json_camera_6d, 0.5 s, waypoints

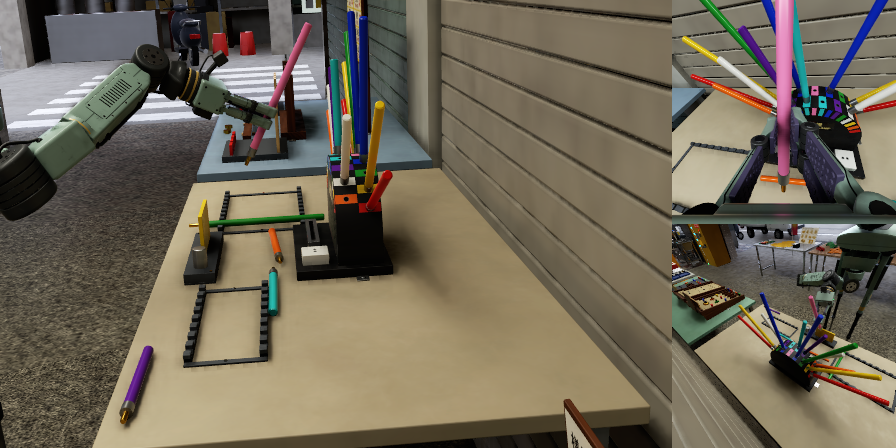R -145 -220 1580, 86 30 41, 27 41 -87, 14. Base. Camera 1351, -4 -95 -30
{"arm": {"position": [-0.145, -0.220, 1.580], "rotation": [0.426, -0.864, -0.269, 0.275, 0.407, -0.871], "gripper": 0.014}, "base": [0.000, 0.000, 0.000]}

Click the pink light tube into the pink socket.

{"arm": {"position": [-0.023, -0.262, 1.523], "rotation": [0.038, -0.954, -0.296, 0.486, 0.277, -0.829], "gripper": 0.000}, "base": [0.000, 0.000, 0.000]}
